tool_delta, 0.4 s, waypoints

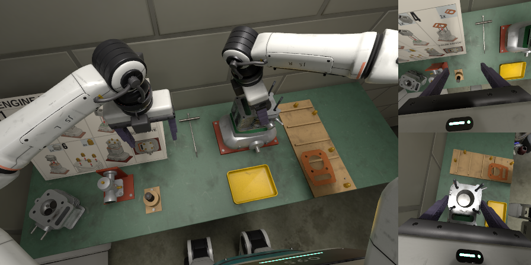R 187 516 344, 39 92 8, 20 0 -98, 98. L -116 488 223, 0 100 0, 98 0 20, 100. Base. Camera 708, 1 90 44, 100 -1 0

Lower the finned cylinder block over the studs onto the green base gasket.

R499500500500501500490 L499500500 B500500500
